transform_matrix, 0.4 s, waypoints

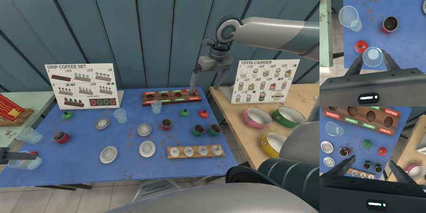R 498 -336 239, 0 0 -100, 0 -100 0, 128. L 400 549 81, 26 0 -97, 0 -100 0, 66. Base. Head -13 49. Camera 130 -16 595, 64 -15 -75, -22 -97 0
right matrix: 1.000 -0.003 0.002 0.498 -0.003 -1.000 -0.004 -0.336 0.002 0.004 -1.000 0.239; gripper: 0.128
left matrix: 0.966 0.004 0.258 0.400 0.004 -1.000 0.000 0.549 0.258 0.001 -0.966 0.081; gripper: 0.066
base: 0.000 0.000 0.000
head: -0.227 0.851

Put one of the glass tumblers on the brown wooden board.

right matrix: 1.000 -0.003 0.002 0.498 -0.003 -1.000 -0.002 -0.336 0.002 0.002 -1.000 0.239
left matrix: 0.966 -0.003 0.260 0.448 -0.002 -1.000 -0.002 0.438 0.260 0.001 -0.966 0.164; gripper: 0.058
